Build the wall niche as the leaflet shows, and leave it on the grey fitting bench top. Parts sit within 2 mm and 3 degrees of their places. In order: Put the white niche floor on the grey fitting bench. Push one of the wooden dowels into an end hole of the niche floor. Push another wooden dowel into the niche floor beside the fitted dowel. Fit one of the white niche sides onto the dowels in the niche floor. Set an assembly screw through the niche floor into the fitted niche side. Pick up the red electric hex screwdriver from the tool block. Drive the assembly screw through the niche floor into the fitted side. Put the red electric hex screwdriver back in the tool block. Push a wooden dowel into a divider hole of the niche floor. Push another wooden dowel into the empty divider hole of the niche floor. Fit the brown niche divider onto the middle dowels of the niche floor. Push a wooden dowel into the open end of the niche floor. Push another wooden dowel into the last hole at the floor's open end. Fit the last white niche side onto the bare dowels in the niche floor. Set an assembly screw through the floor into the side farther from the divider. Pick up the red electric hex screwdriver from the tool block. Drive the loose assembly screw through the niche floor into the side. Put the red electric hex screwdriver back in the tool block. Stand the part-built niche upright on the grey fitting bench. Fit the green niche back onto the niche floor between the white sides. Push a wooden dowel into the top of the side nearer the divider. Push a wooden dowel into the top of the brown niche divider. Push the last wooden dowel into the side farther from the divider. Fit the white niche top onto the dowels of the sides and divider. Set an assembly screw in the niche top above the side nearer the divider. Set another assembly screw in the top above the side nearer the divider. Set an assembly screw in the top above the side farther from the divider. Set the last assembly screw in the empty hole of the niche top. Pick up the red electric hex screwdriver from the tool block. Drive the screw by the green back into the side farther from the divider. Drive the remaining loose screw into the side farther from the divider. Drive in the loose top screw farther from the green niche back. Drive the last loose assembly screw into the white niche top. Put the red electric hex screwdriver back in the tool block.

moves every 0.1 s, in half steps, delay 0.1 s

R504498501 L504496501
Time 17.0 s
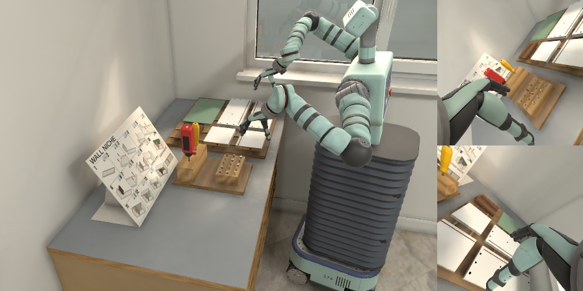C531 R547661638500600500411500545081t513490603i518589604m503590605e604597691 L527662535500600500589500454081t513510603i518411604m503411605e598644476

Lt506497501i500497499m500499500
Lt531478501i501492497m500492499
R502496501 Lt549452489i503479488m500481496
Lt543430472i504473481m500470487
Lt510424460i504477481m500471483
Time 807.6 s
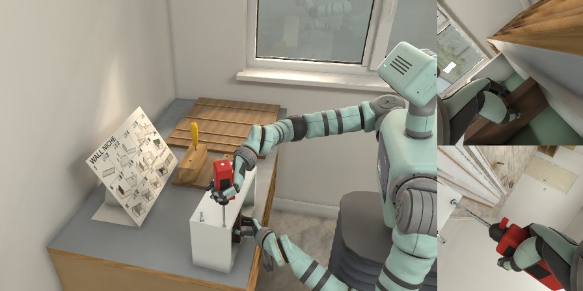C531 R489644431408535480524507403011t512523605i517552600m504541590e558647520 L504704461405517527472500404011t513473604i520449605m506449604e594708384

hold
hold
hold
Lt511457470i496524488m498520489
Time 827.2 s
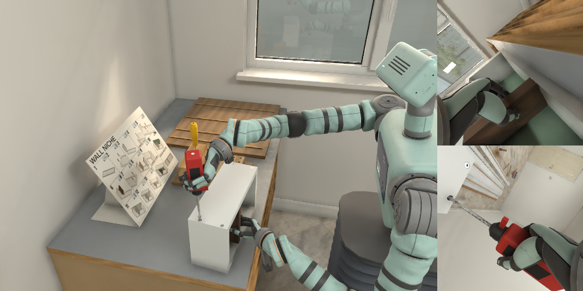C531 R471641439407535489514506401011t514523605i517552600m504541590e557641516 L503705461405517527472500404011t511473604i517449605m505449605e594708384

hold
R499506504
R499506504504504501500
hold
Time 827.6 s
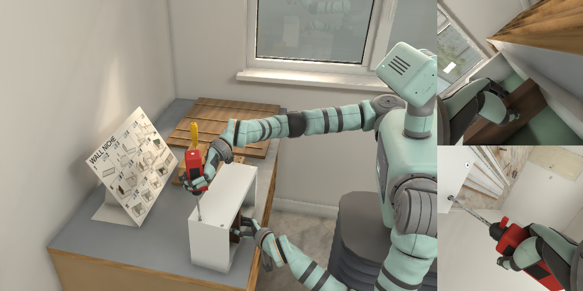C531 R471641439407535490513506401011t514523605i517552600m504541590e557641516 L503705461405517527472500404011t511473604i517449605m505449605e594708384

hold
hold
R499508504
hold
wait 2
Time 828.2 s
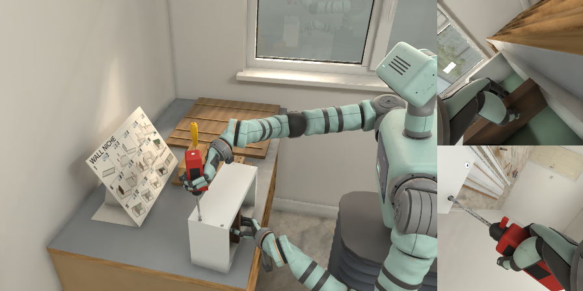C531 R471641439407535490513507401011t514523605i517552600m504541590e557641516 L503705461405517527472500404011t511473604i517449605m505449605e594708384

hold
hold
R497510505
hold
hold
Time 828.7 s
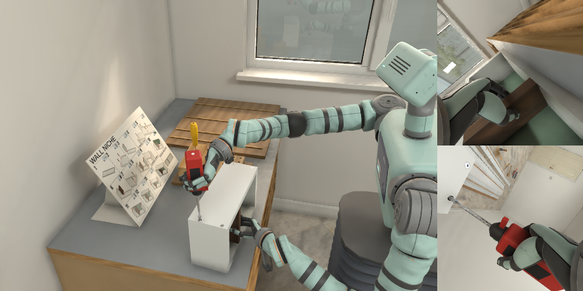C531 R471641439407535489514506401011t514523605i517552600m504541590e557641516 L503705461405517527472500404011t511473604i517449605m505449605e594708384

hold
hold
R497512505
hold
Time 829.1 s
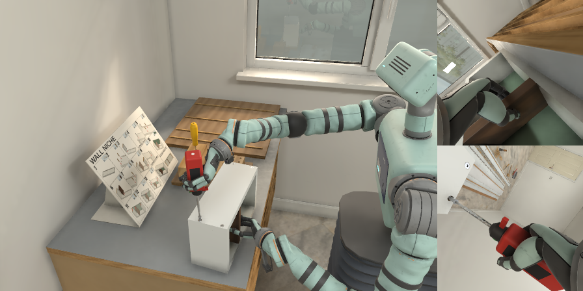C531 R471642439407535489514506401011t513523605i517552600m504541590e557641515 L503705461405517527472500404011t511473604i517449605m505449605e594708384

hold
hold
R497512505
hold
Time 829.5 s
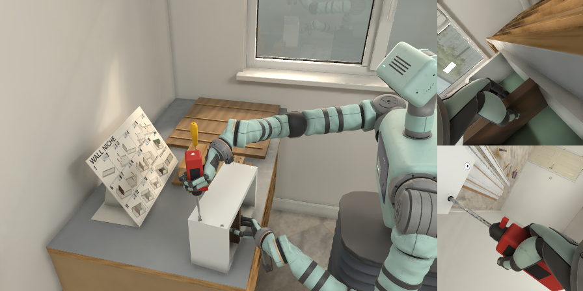C531 R471642439407536489514506401011t513523605i517552600m504541590e557641515 L503705461405517527472500404011t511473604i517449605m505449605e594708384

R497512505
hold
R497512505
hold
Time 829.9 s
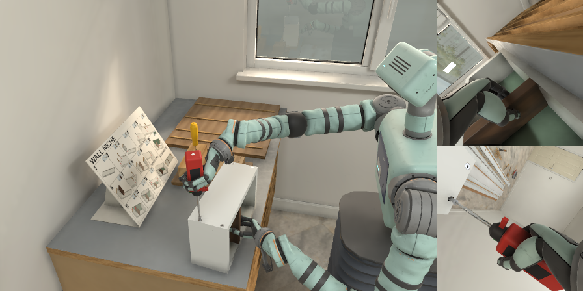C531 R471642439407536489514506401011t513523605i517552600m504541590e557641515 L503705461405517527472500404011t511473604i517449605m505449605e594708384

R497512505
hold
R497512505
hold
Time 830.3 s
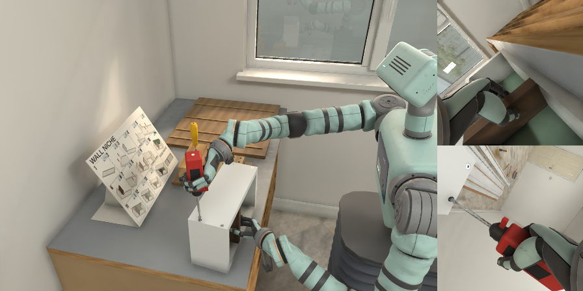C531 R471642439407536489514506401011t513523605i517552600m504541590e557641516 L503705461405517527472500404011t511473604i517449605m505449605e594708384

R497512505
hold
R497514505
hold
hold
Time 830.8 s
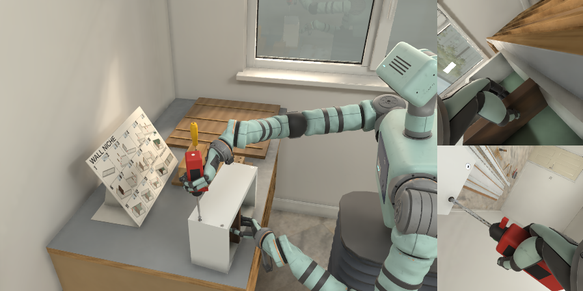C531 R471642439407536489514506401011t513523605i517552600m504541590e557641516 L503705461405517527472500404011t511473604i517449605m505449605e594708384

hold
hold
R496512507
R497510505
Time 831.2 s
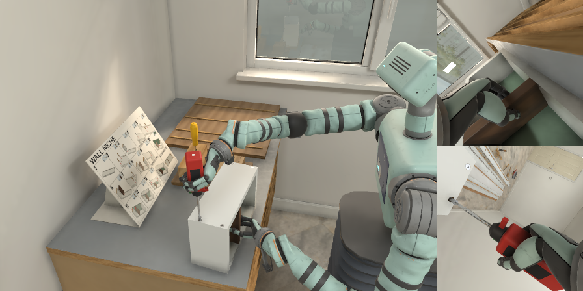C531 R471642439407536489514506401011t513523605i517552600m504541590e557641516 L503705461405517527472500404011t511473604i517449605m505449605e594708384

R497508505
hold
hold
R498506506503504503500
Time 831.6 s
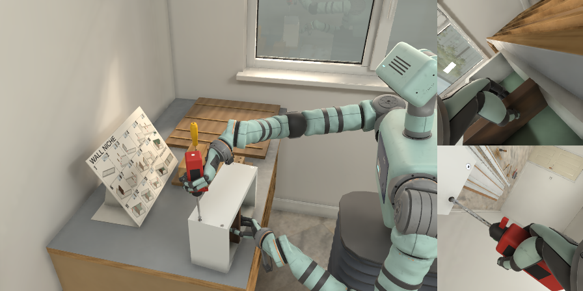C531 R471642439407536489514506401011t513523605i517552600m504541590e557641516 L503705461405517527472500404011t511473604i517449605m505449605e594708384

hold
hold
R498508506
hold
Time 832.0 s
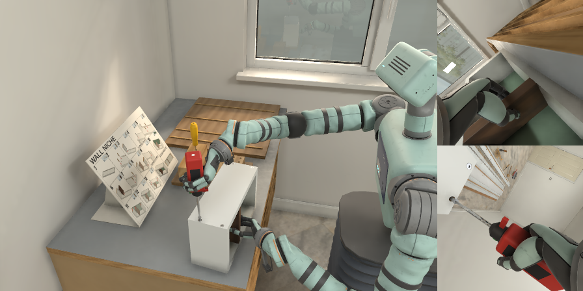C531 R471642439407535489515506401011t514523605i517552600m504541590e557642516 L503705461405517527472500404011t511473604i517449605m505449605e594708384

hold
hold
hold
hold
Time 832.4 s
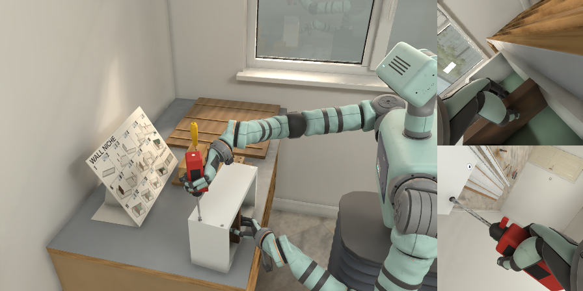C531 R471642439407535489515506401011t514523605i517552600m504541590e557642516 L503705461405517527472500404011t511473604i517449605m505449605e594708384

R497508505
hold
hold
hold
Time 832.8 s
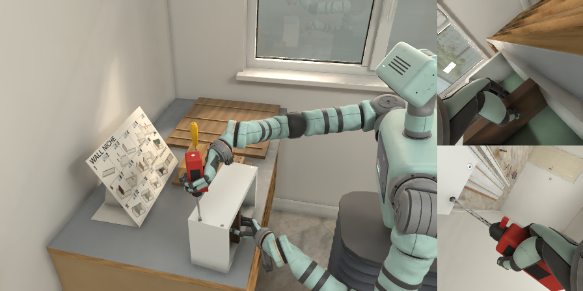C531 R471643439407535488515506401011t514523605i517552600m504541590e557642516 L503705461405517527472500404011t511473604i517449605m505449605e594708384

hold
R498508506
hold
hold
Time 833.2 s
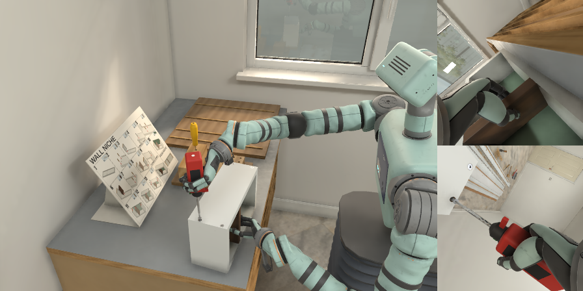C531 R471643439407535488515506401011t514523605i517552600m504541590e557642516 L503705461405517527472500404011t511473604i517449605m505449605e594708384

hold
hold
hold
hold
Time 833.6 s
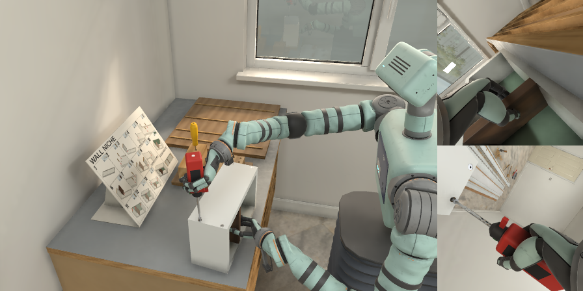C531 R471643439407535488515506401011t514523605i517552600m504541590e557642516 L503705461405517527472500404011t511473604i517449605m505449605e594708384

hold
R498508506
hold
hold
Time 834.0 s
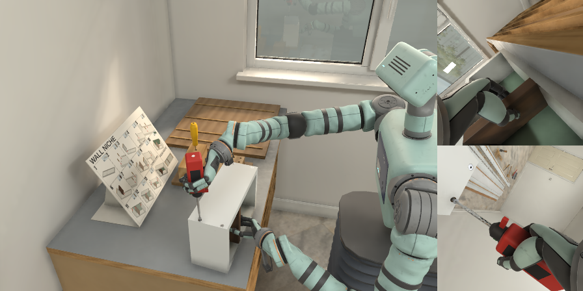C531 R471643439407535488515506401010t514524605i517552600m504541590e557642516 L503705461405517527472500404011t511473604i517449605m505449605e594708384

hold
hold
hold
hold
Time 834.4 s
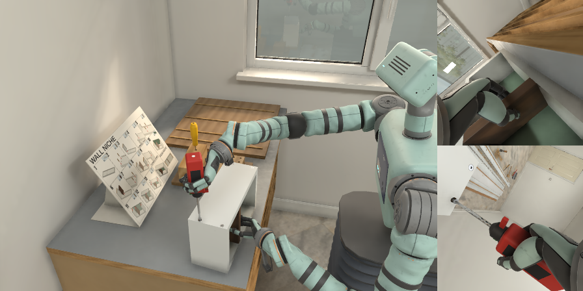C531 R471643439407535488515506401010t514524605i517552600m504541590e557642516 L503705461405517527472500404011t511473604i517449605m505449605e594708384

R497506505
hold
R498506506
hold
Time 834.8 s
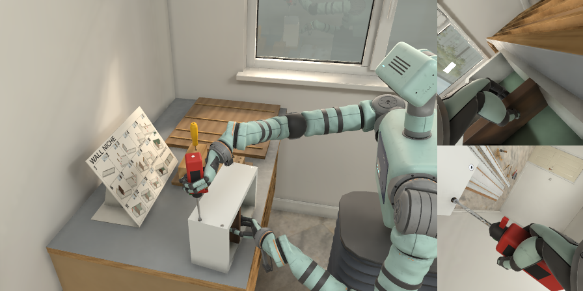C531 R471643439407535488515506401010t514524605i517552600m504541590e557642516 L503705461405517527472500404011t511473604i517449605m505449605e594708384

hold
R497506505
hold
R498506506
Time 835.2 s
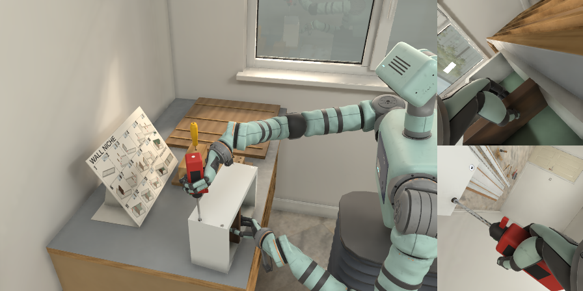C531 R471644439407535488515506401010t514524605i517552600m504541590e557642516 L503705461405517527472500404011t511473604i517449605m505449605e594708384

hold
hold
hold
hold
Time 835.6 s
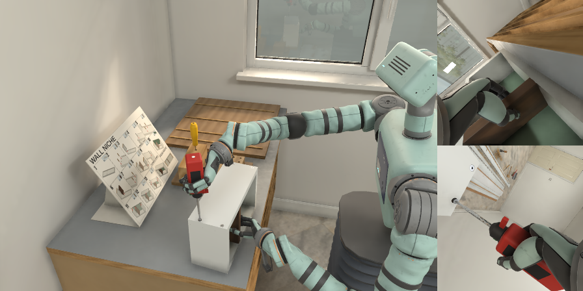C531 R471644439407535488515506401010t514524605i517552600m504541590e557643516 L503705461405517527472500404011t511473604i517449605m505449605e594708384

R497506505
hold
hold
hold
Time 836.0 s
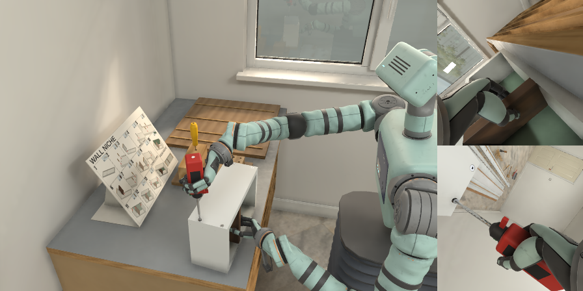C531 R471644439407535488515506401010t514524605i517552600m504541590e557643516 L503705461405517527472500404011t511473604i517449605m505449605e594708384

hold
hold
hold
hold
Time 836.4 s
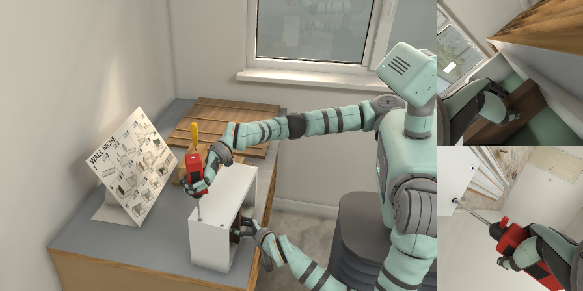C531 R471644439407535488515506401010t514524605i517552600m504541590e557643516 L503705461405517527472500404011t511473604i517449605m505449605e594708384

R499506504
hold
hold
hold
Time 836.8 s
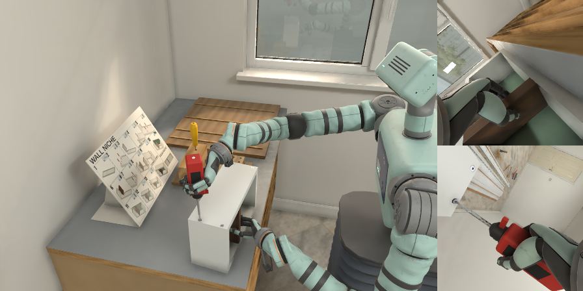C531 R471644439407535488515507401010t514524605i517552600m504541590e557643516 L503705461405517527472500404011t511473604i517449605m505449605e594708384

R497504505504508501500
hold
hold
hold
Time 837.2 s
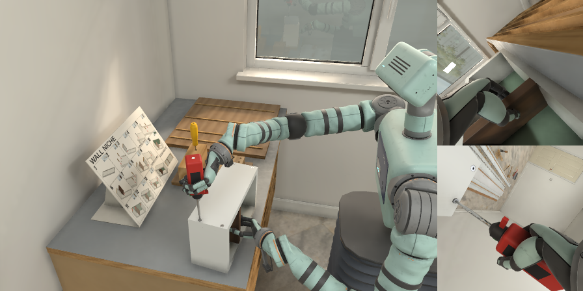C531 R471644439407535488515507401010t514524605i518552600m504541590e557643516 L503705461405517527472500404011t511472604i517449605m505449605e594708384

R498504506
hold
R497504505
hold
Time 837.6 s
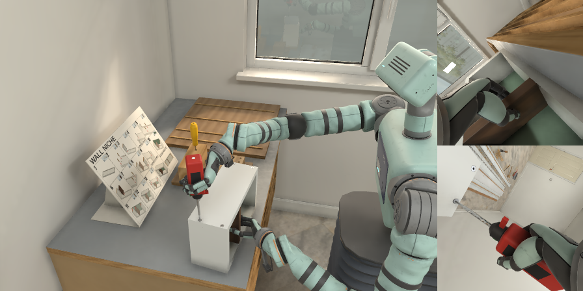C531 R471645439407535488515507401010t514524605i518552600m504541590e557643516 L503705461405517527472500404011t511473604i517449605m505449605e594708384

hold
hold
hold
R497504505
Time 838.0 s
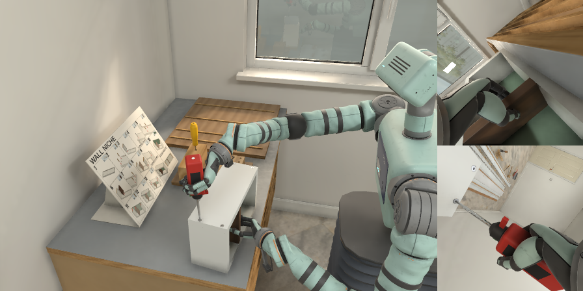C531 R471645439407535488515507401010t514524605i518552600m504541590e557643516 L503705461405517527472500404011t511473604i517449605m505449605e594708384

hold
hold
hold
hold
